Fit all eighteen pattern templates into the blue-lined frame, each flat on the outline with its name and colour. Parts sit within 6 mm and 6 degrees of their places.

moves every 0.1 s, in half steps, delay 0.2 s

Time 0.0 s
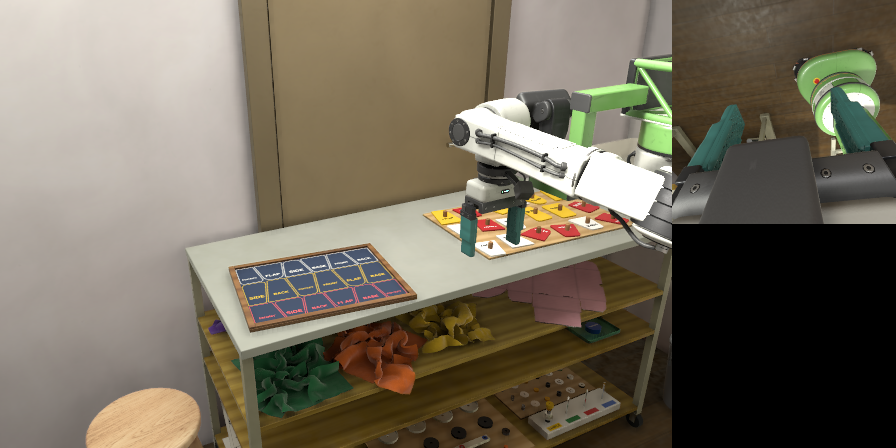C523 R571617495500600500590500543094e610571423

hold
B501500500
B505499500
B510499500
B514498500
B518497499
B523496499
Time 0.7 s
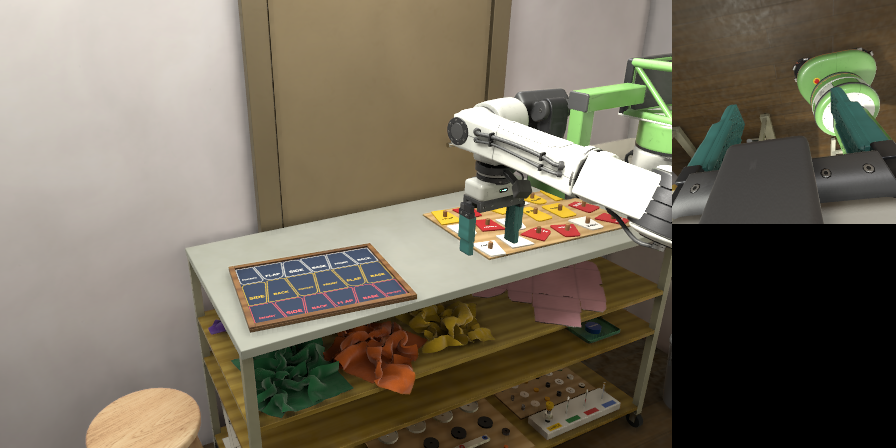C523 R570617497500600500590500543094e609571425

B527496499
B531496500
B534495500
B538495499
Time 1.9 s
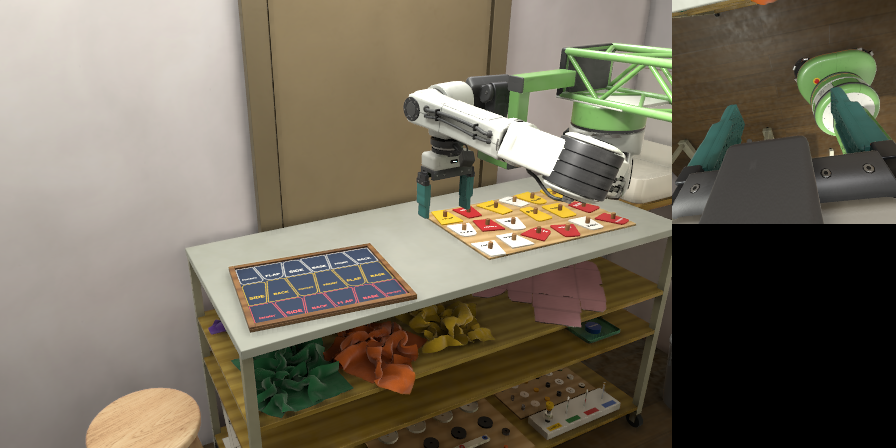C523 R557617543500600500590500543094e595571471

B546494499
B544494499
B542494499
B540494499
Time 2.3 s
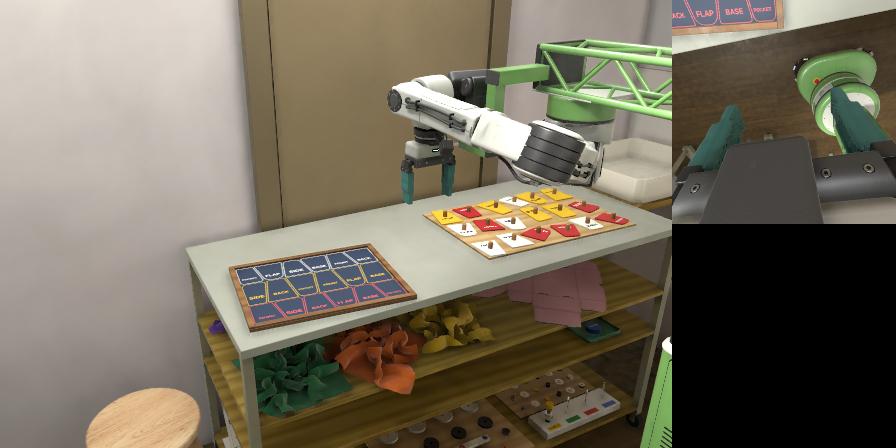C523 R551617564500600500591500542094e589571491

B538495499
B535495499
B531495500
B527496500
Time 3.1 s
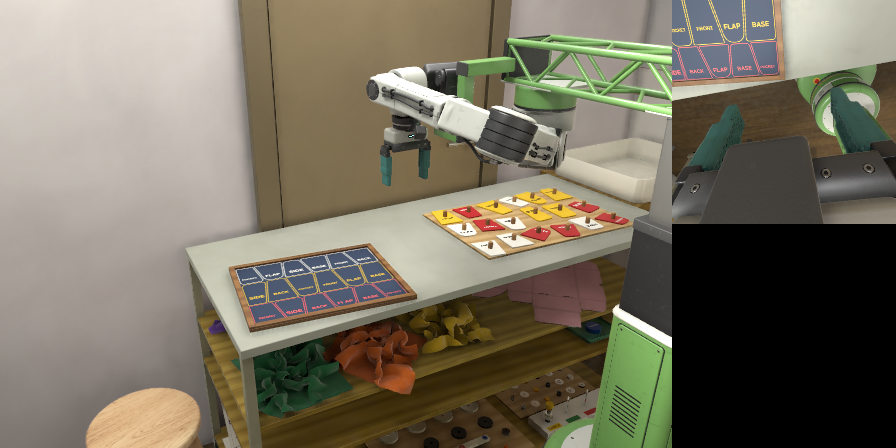C523 R542617594500600500591500542094e580571521

B505499500
hold
hold
hold
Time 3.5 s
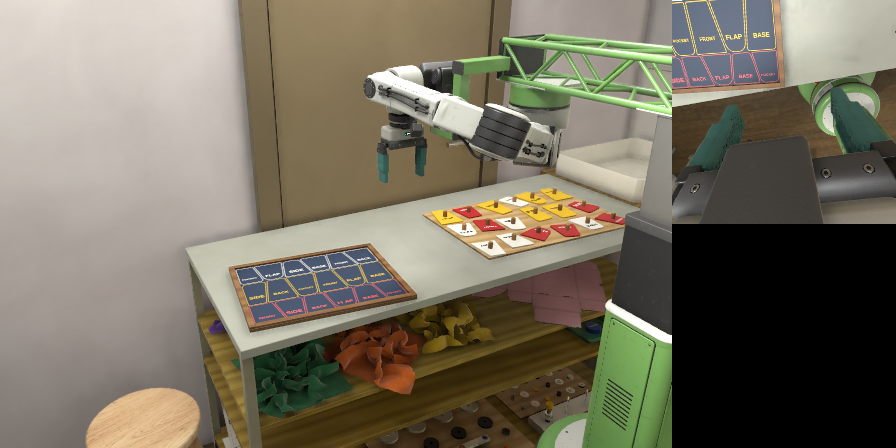C523 R541617598500600500591500542094e579571526

hold
R500510500e500510500
R500522500e500522500
R500526500e500528500
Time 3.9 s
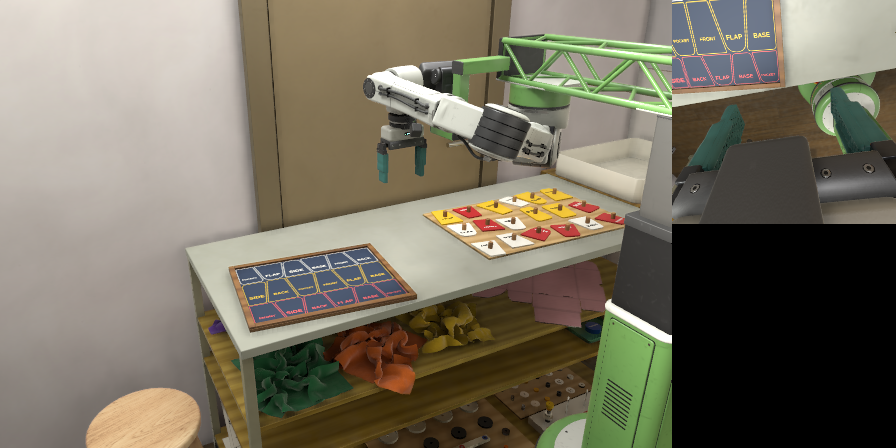C523 R541617598500600500591500542094e579571526

R500516500e500520500
R500506500
hold
hold
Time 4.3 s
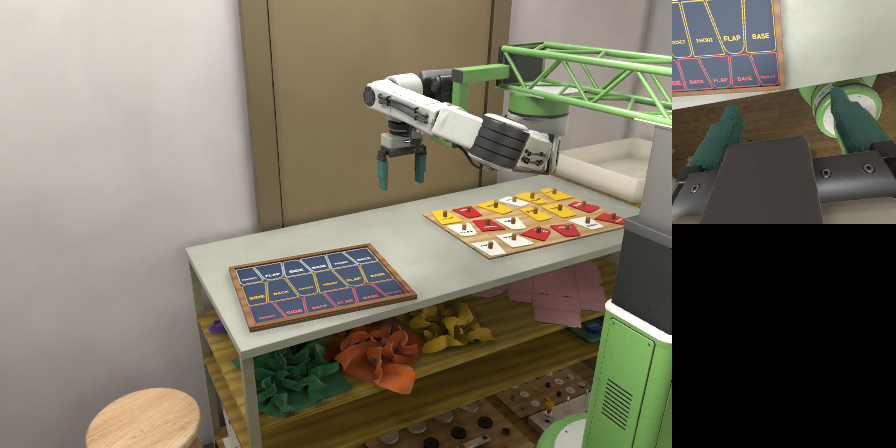C523 R541622598500600500591500542094e579576525

R502510500500500500460
R502522500500500500460
R500548502500500500460
R501576504e489538496
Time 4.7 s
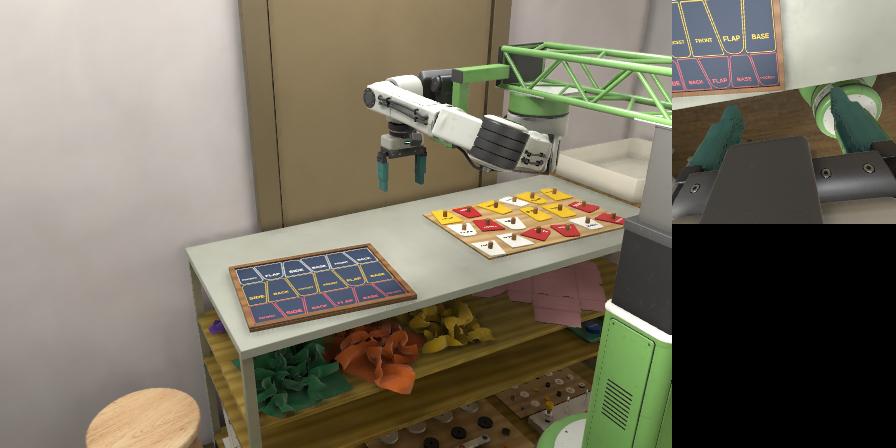C523 R541623598500600500591500542094e579576525

R503596506500500500460e487546496
R506600511500500500460e483552496
R511602521500500500464e476552504
R515598530
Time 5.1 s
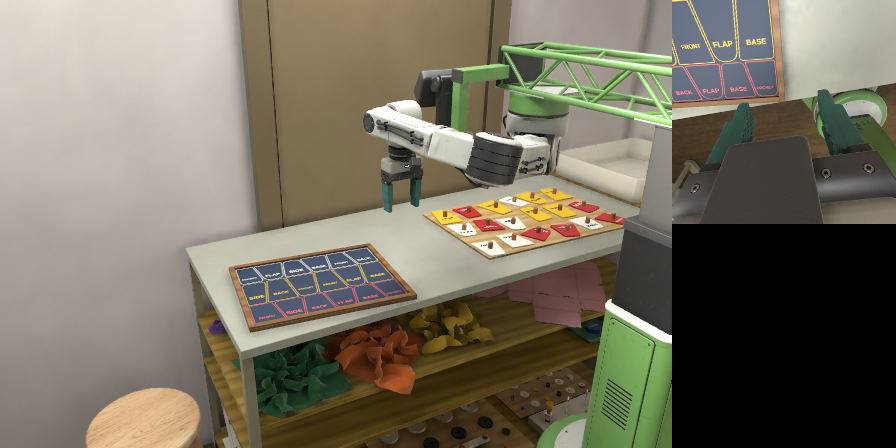C523 R541640599500600500591500542064e577584524

R523588547
R530576564
R538558577
R541542585
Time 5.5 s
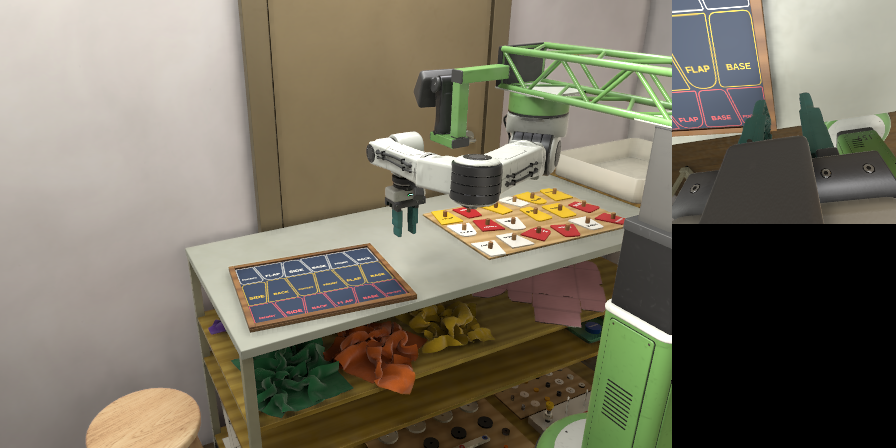C523 R545661607500600500591500542033e570595527

R544530590e419516581
R545522594
R547516596
R547512596
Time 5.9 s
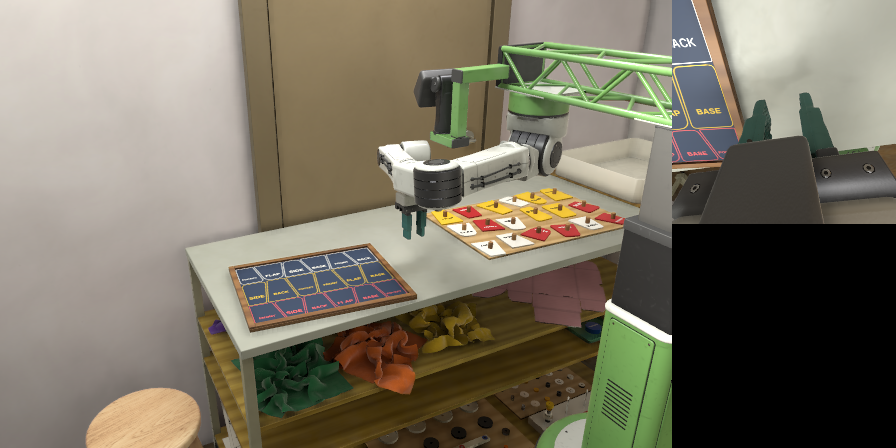C523 R554670626500600500591500542033e553602541

R547508596e441542618
R545508596e454570622
R545508596e464564625
R547506596e471534630
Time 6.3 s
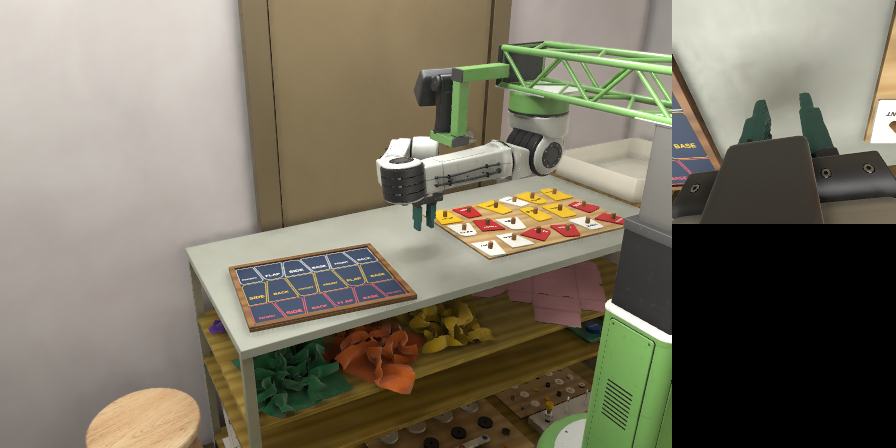C523 R564672646500600500591500542033e538608565

R547504596
R547504598
R545502598
R545504596
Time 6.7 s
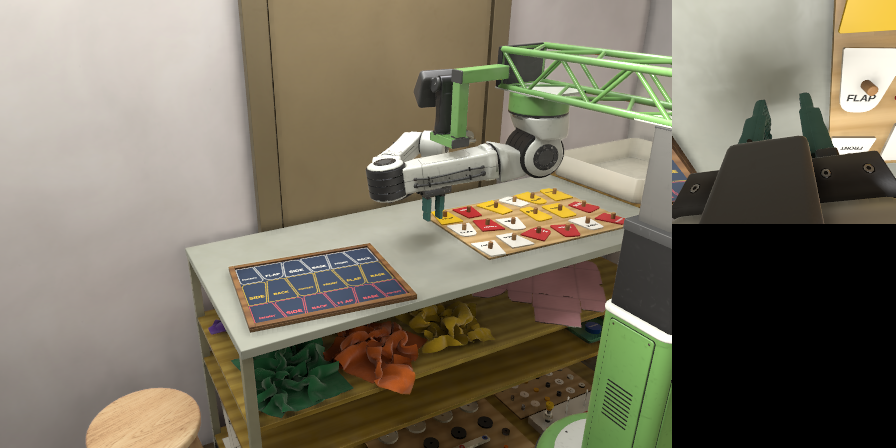C523 R574674667500600499591500542033e532617593

R545504594
R544502592e520498606
R539500581
R532500564
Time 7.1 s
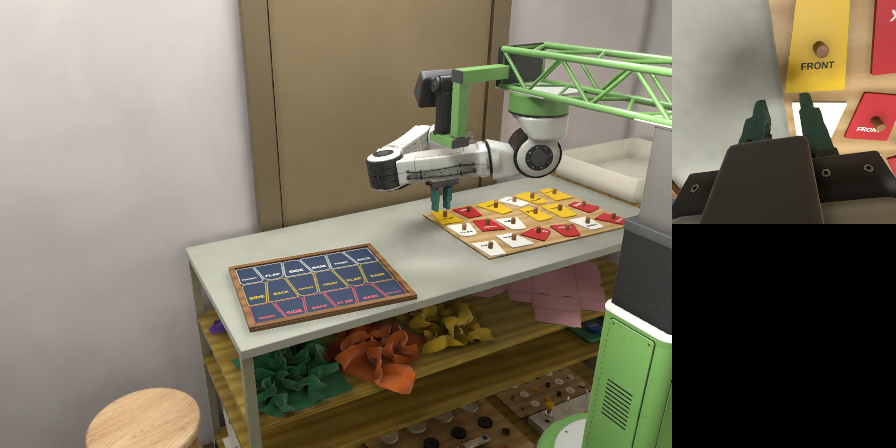C523 R584675688500600499591500542033e533619620

R520502539
R509500519
hold
R500500502
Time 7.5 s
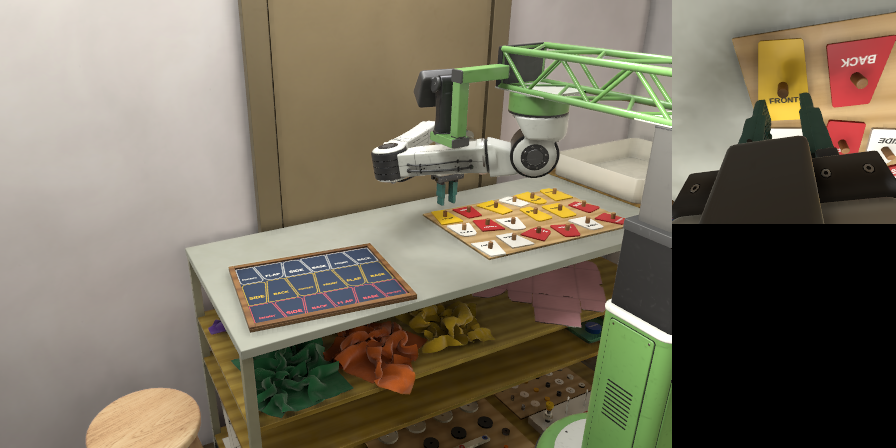C523 R590675700500600499591500542033e538619636

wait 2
R498516498
R495532497
R497538496
R500532498
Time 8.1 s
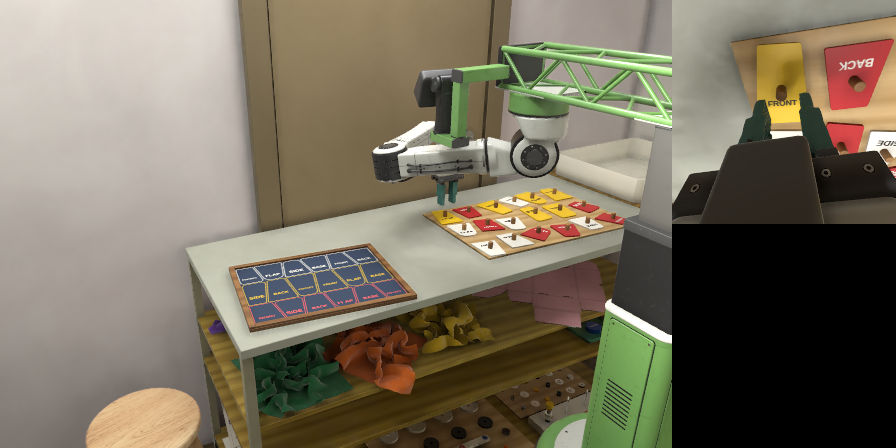C523 R590676700500600500591500542033e538619636

R500526500
R500520500
R500514500e500500500
R500508500
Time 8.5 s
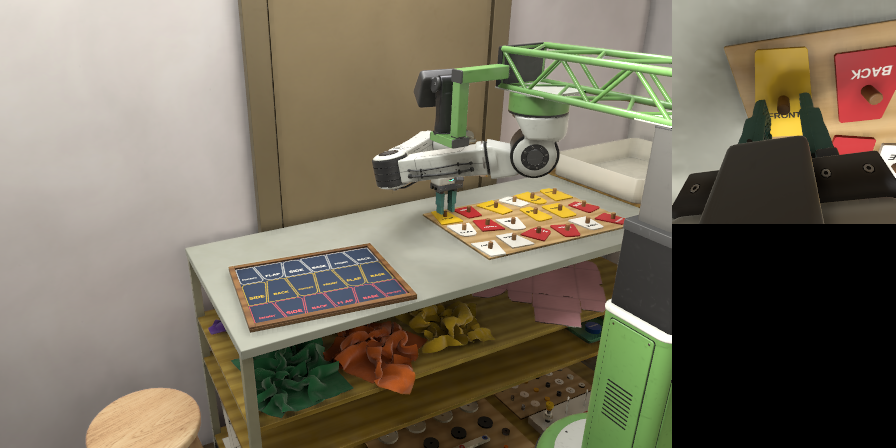C523 R590683700500600500591500542033e539624635

hold
hold
hold
R500500498500500500467
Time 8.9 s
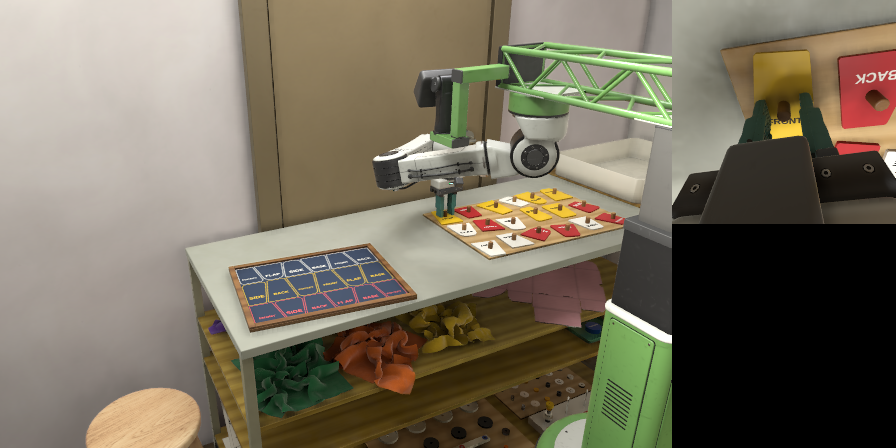C523 R590686700500600500591500542033e539624635

hold
hold
hold
hold
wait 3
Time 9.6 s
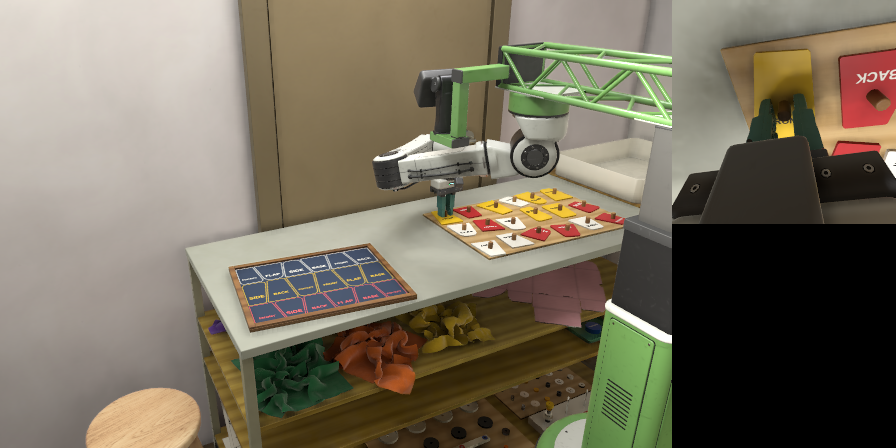C523 R590686700500600500591500542017e539624635

hold
hold
R500488500
R500474500
R495460493
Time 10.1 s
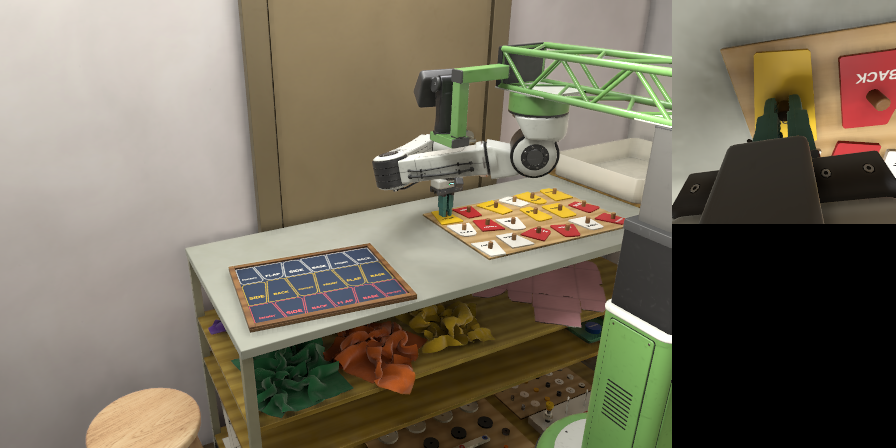C523 R590686700500600500591500542012e539624635

R485454484
R466454463
R447462441
R432476425e472478397
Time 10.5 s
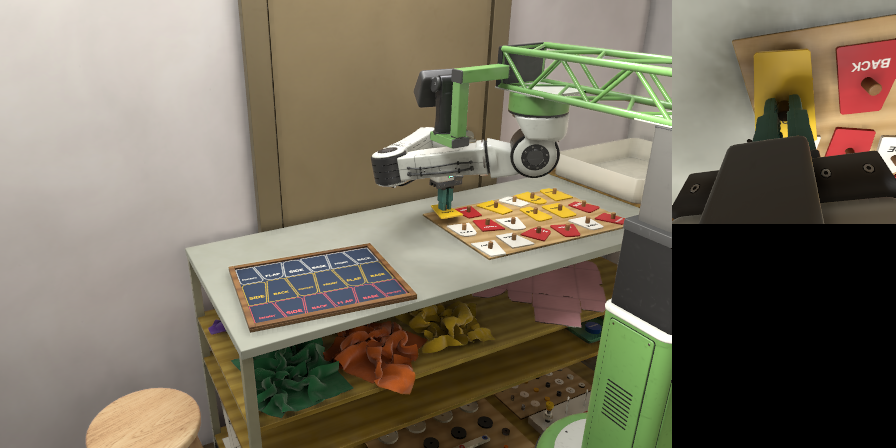C523 R588678698500600500591500542012e537620633

R427492420
R425498418
R425498418
R425498418
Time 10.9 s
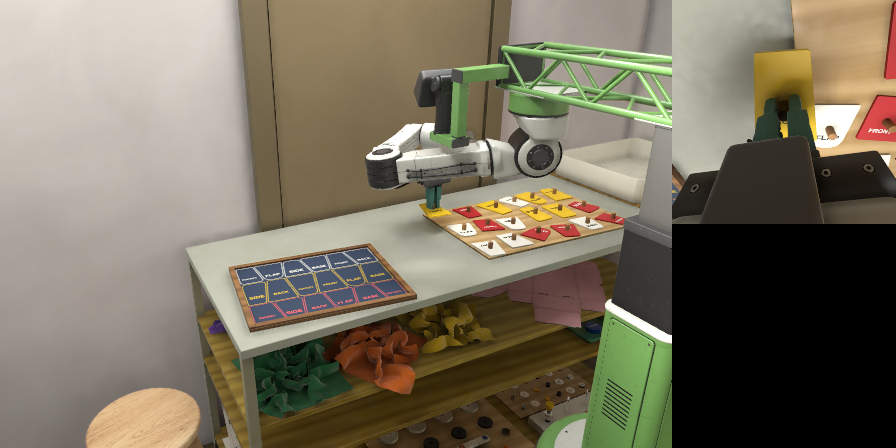C523 R575673684500600500591500542012e532617613

R425500418
R423500419
R423500417
R425500418
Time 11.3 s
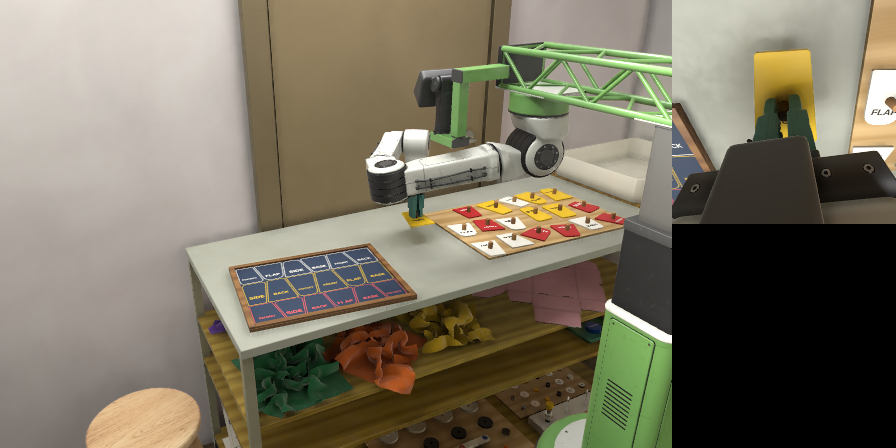C523 R558673666501600500591499542012e533617588

R425500418
R425498418
R423498419
R423498419e536488432
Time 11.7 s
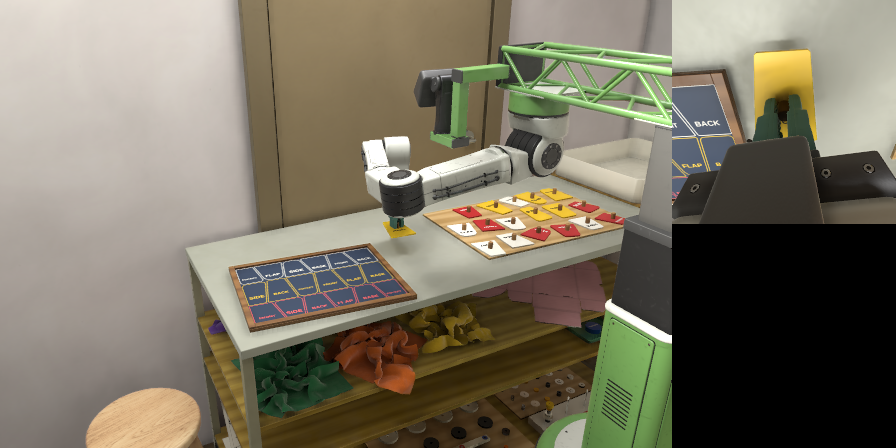C523 R542673648501600500591499542012e539616566

R425500418e535484438
R425500418
R425500418
R425500418
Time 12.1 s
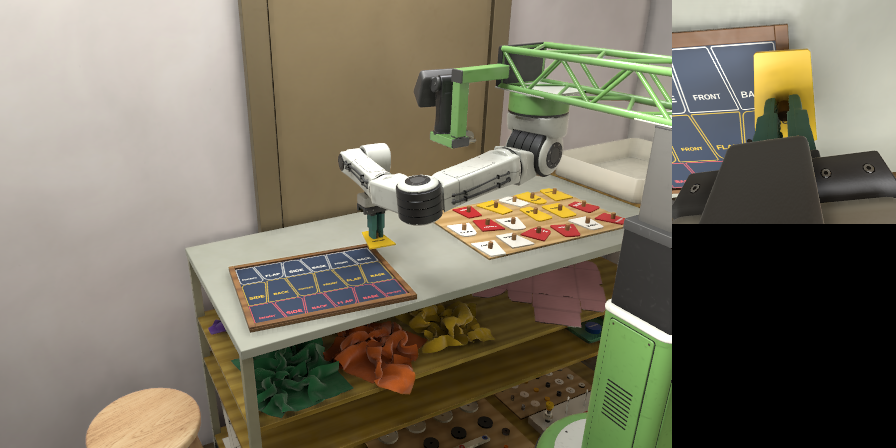C523 R525673631500600500591499542012e547614551

R425502418e524496470
R425510420
R428518422
R437524433
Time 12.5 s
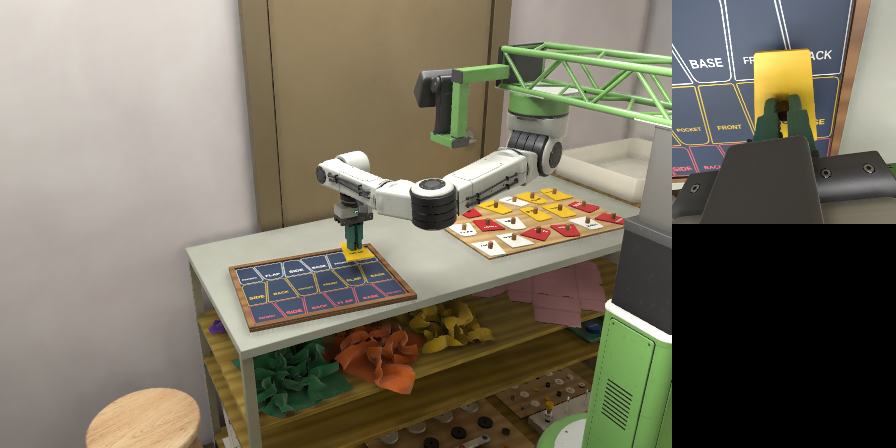C523 R509673613501600500591499542012e553614543

R449522447
R469520466500500502500
R485514482
R495506493
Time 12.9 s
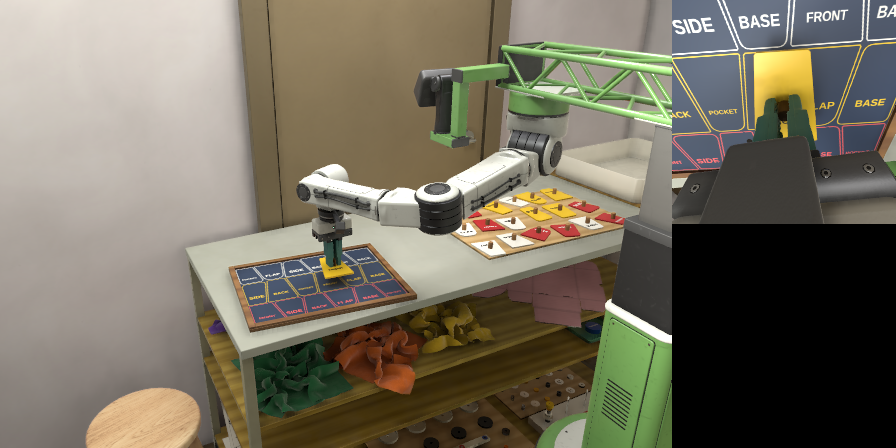C523 R495678599501600500591499542012e554616541

hold
hold
hold
hold
